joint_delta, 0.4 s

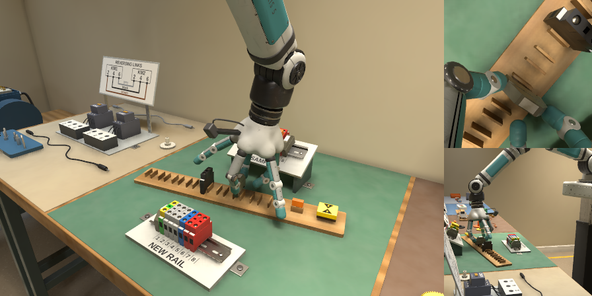R joints 20 64 70 17 49 -6, 686 -163 897, 4 22 -97, 91 -42 -6, 45, tips 0 -31 146, 106 -35 135, 19 27 147, -17 23 146, -107 -35 134. Torso joints 812. Camera 144 -244 1220, 89 21 -41, 23 -97 -1

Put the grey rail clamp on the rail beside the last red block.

R510376657513459523485t500503499i496501503m498496498r501500500l503501502
